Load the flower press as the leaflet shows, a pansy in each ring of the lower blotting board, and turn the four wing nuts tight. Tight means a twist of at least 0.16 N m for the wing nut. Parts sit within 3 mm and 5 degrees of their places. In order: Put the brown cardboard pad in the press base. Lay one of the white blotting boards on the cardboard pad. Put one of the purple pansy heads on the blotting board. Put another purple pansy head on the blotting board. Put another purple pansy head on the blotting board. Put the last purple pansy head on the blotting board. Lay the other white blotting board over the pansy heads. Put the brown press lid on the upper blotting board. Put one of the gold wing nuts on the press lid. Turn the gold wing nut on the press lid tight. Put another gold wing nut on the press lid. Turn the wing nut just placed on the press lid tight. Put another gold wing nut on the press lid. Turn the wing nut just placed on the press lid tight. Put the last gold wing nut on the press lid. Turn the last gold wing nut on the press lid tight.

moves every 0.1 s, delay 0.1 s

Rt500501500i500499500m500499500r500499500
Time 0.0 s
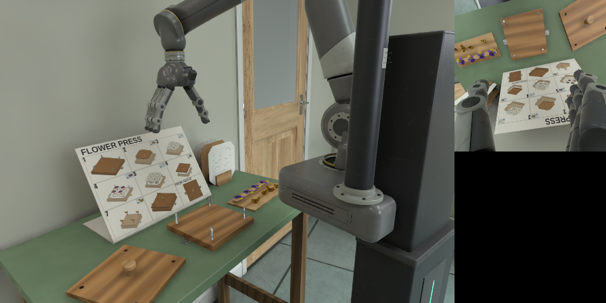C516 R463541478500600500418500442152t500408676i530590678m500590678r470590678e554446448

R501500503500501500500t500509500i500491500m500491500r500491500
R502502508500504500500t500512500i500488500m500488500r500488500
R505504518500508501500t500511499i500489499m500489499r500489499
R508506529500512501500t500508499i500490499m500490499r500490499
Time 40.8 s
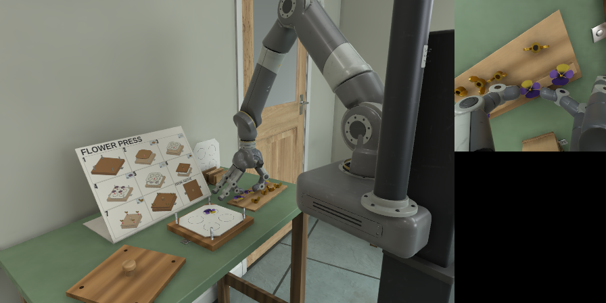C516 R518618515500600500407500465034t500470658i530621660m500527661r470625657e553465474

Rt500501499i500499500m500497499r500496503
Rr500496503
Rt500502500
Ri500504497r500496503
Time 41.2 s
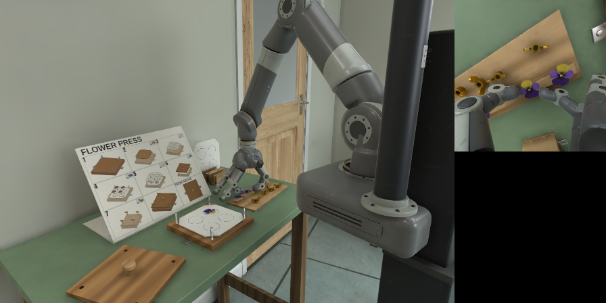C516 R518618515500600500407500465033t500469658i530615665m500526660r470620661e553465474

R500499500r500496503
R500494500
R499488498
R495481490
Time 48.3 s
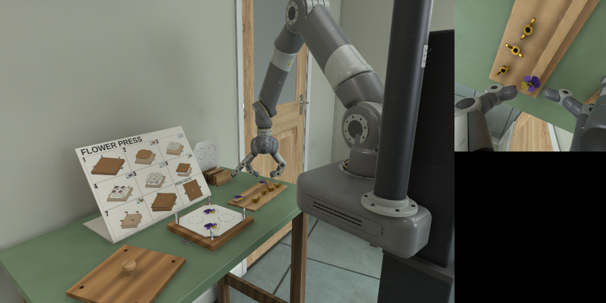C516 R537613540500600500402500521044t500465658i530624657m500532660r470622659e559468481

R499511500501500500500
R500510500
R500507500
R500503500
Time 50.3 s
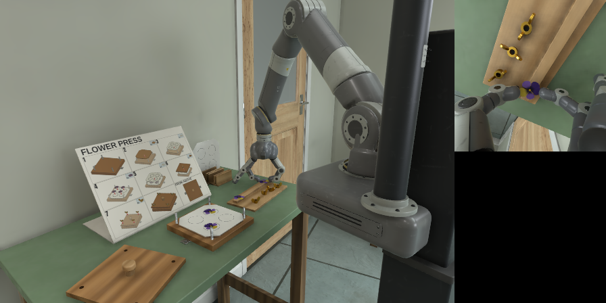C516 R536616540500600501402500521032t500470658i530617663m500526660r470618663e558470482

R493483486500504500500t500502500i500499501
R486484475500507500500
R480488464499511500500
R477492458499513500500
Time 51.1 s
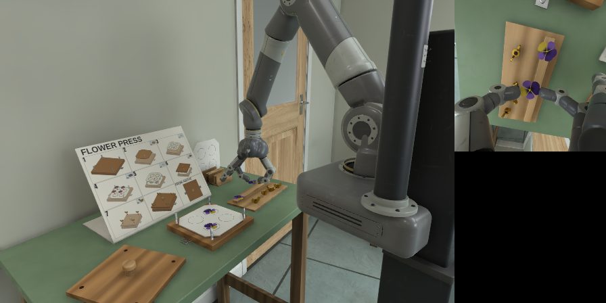C516 R520607509500600501414499551032t500471658i530615665m500526660r470618663e551457460

R476496455499513500500
R476497455499513500500
R476499455500513500500
R476500456500514500500
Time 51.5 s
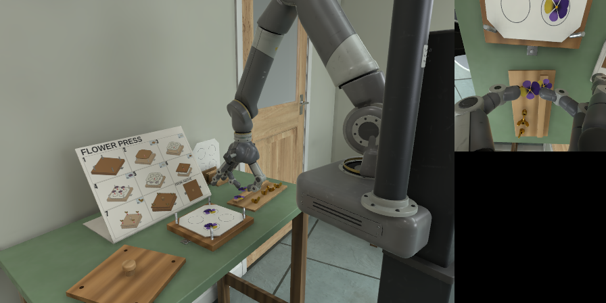C516 R510606489500600501426499567032t500471658i530615665m500526660r470618663e547454448

R477500455499514500500
R477500456499513500500
R477501457499512500500
R481505465499510500500
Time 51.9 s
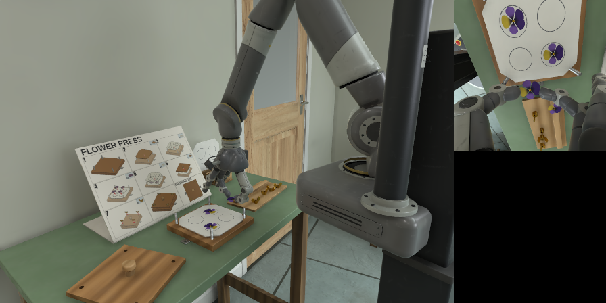C516 R500606469500600500442500581032t500471658i530615665m500526660r470618663e542453437

R487511477500507500500
R493515488500504500500
R498515495
R500513499499500501500
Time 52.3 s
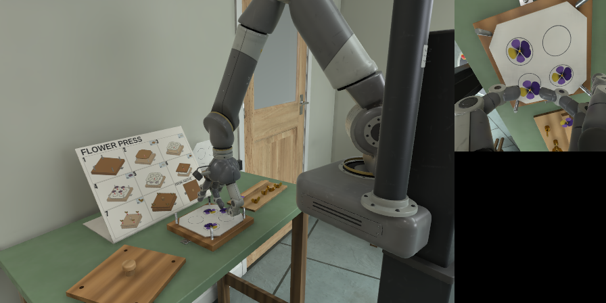C516 R496612462501600500448500585032t500471658i530615665m500526660r470618663e536456435

R501512500
R500508500
hold
R500500500
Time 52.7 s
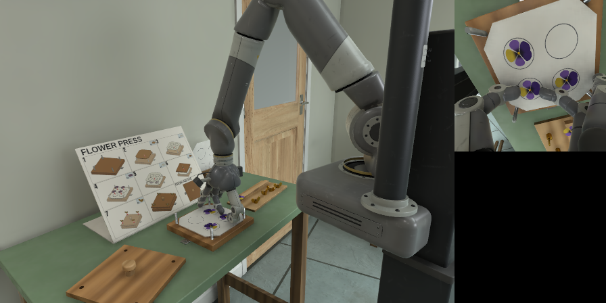C516 R496615462500600500448500585032t500471658i530616664m500526660r470618663e534458437

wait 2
Rr500501499
Rt500501500m500499500
Rt500499500m500501500r500501500
Rt500498500m500502500r500501499
Rt500496500m500504500
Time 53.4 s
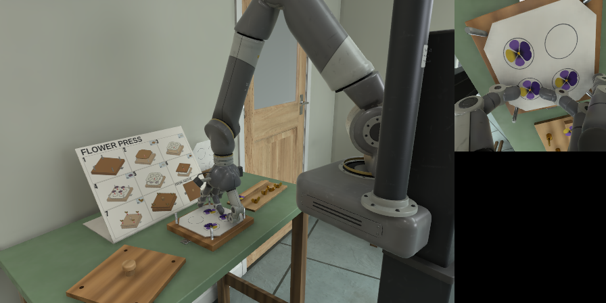C516 R496615462500600500448500585032t500471658i530616664m500526660r470617664e534458437

Rt500495500m500505500
Ri500504497m500505500r500503497
Ri500507495r500505496
Ri500508493r500506495
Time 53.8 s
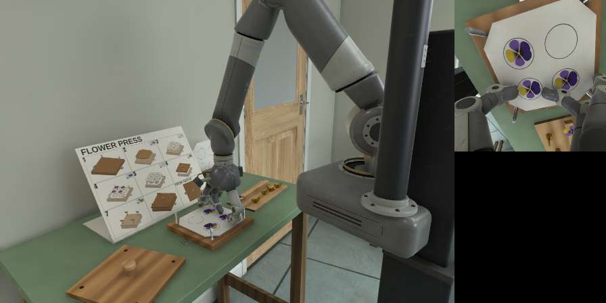C516 R496615462500600500448500585042t500467658i530618663m500531661r470619662e534458437

hold
Ri500503497
Ri500505496r500501499
Rr500502498
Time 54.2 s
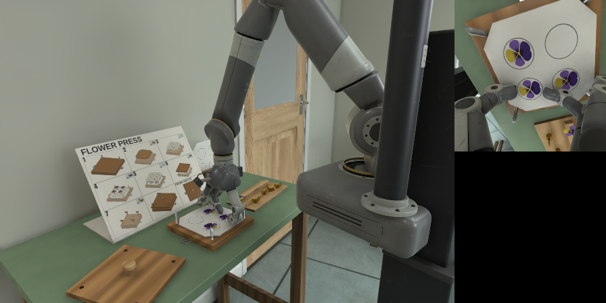C516 R496615462500600500448500585044t500466658i530621661m500532661r470623659e534458437

R500496500
R500490501i500501499
R501481503r500503497
R503475507500501500500
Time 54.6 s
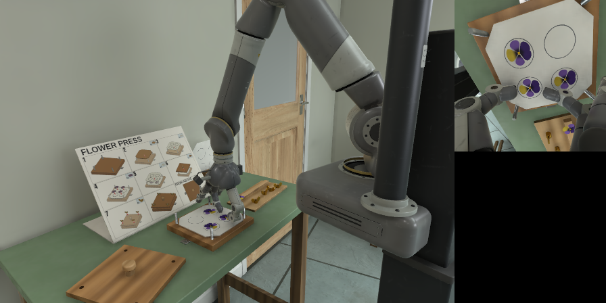C516 R496612462500600500448500585044t500465658i530625657m500532661r470622659e538456435

R507482521500502500500
R512494536500502500500
R513503545500503499500e498505518
R514506545500504499500e495508520
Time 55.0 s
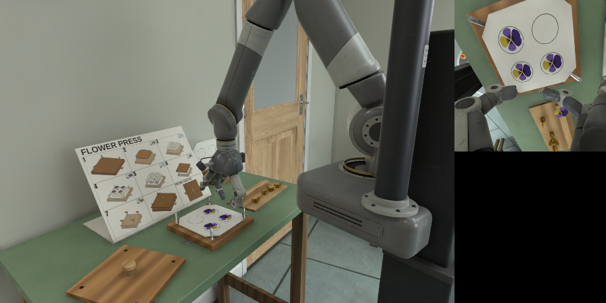C516 R500606474500600500450500587044t500465658i530625657m500532661r470622659e541455440

R514507544500503500500e496509523
R514508544501503500500e497509525
R513509539501503500500e497510524
R511508533500502500500e498510520
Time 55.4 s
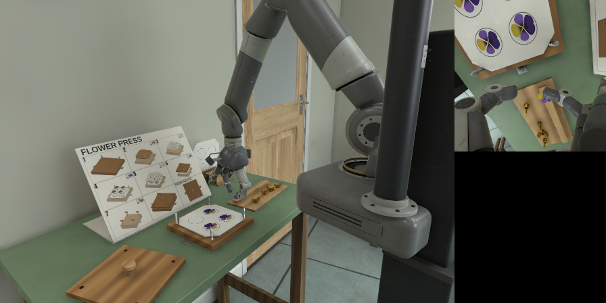C516 R506609493500600500455500589044t500465658i530625657m500532661r470622659e540459451

R508506524500502500500e499507514
R505504514
R502501506
R500500502
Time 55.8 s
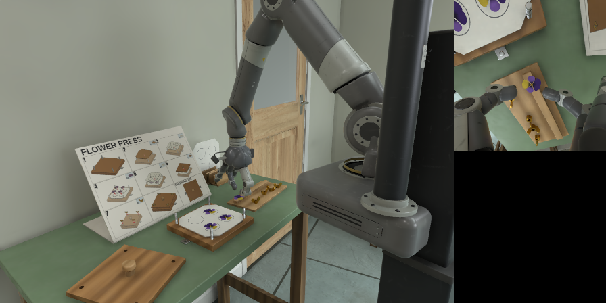C516 R509612503500600499457501590044t500465658i530625657m500532661r470622659e539462456

hold
hold
R500503500
R500507500501500500500
R500510500
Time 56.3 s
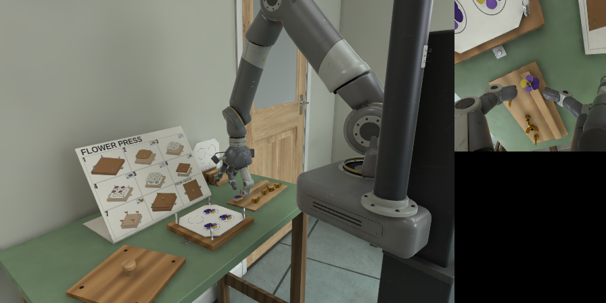C516 R509613503500600500457500590044t500465658i530625657m500532661r470622659e538462456

R500511500
R500510500
R500507500
R500503500
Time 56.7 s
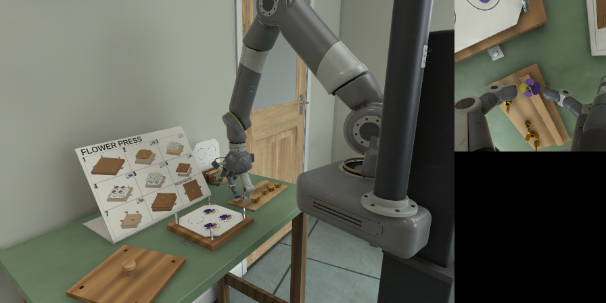C516 R509617503501600500457500590044t500465658i530625657m500532661r470622659e536465458

hold
hold
R500500500t500506500m500494500r500502498
hold
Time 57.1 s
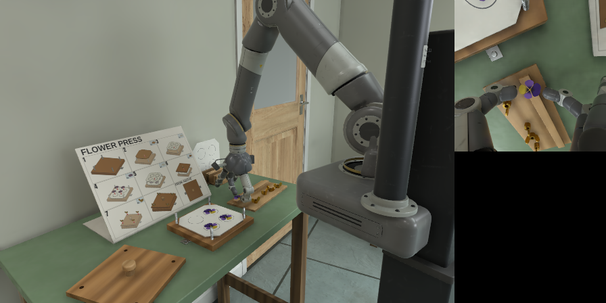C516 R509618503500600500457500590042t500466658i530625657m500532661r470622659e536465458

Rt500506500
Rt500504500m500494500
Rt500499500m500498499
Rt500499499i500497503m500497498r500501499
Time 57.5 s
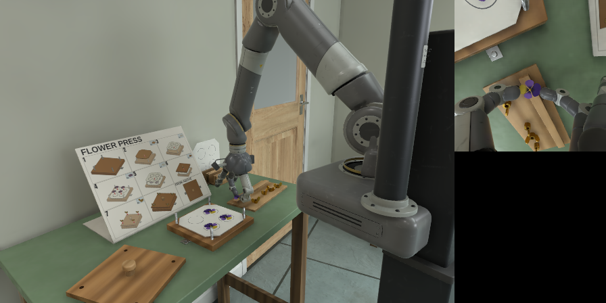C516 R509618503500600500457500590033t500470659i530625657m500527661r470621660e536465458

Ri500495504m500498498r500500499
Rt500501499m500498499r500499500
hold
Ri500496503r500502498
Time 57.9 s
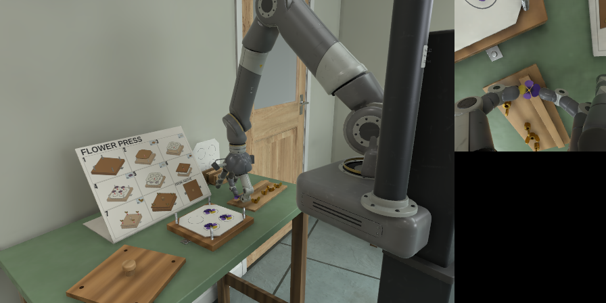C516 R509618503500600500457500590033t500469658i530620661m500526659r470616664e536465458

Ri500496503m500499500
R500497500i500496503
R500492500
R497485497500499500500
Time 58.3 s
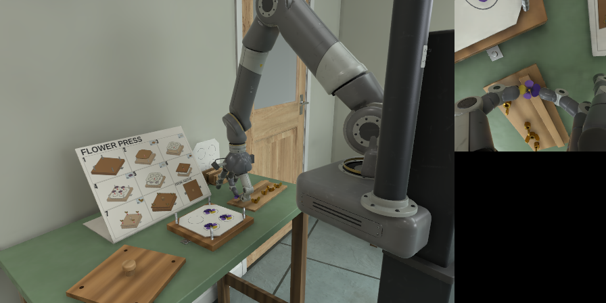C516 R508616503500600500457500590033t500470658i530616664m500526660r470615665e537464458

R492478491500497500500
R485476482500494500500
R476478472500491500500
R471481466500489500500
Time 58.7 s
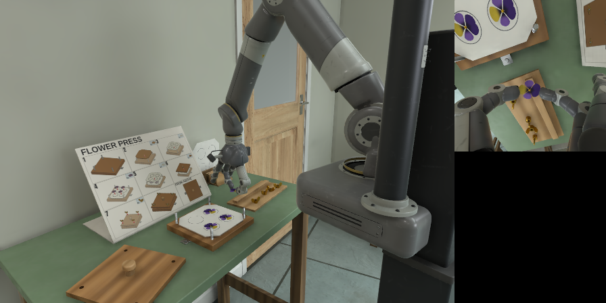C516 R502606495500600501449499586033t500470658i530616664m500526660r470615665e540458449

R469484465500488500500
R469490464499488500500
R468497463499488499500
R467505463500487499500
